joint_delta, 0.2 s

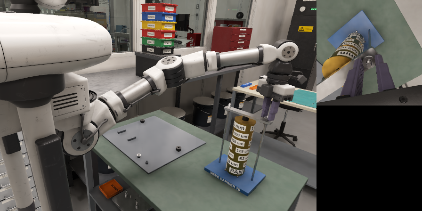R joints 5 113 92 51 71 102 -29, 783 -344 1146, 0 0 -100, -48 -88 0, 20. Torso joints 665. Base. Camera 8 -515 1440, 69 62 -37, 68 -73 4

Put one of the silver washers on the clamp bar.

R496496501509502494496494
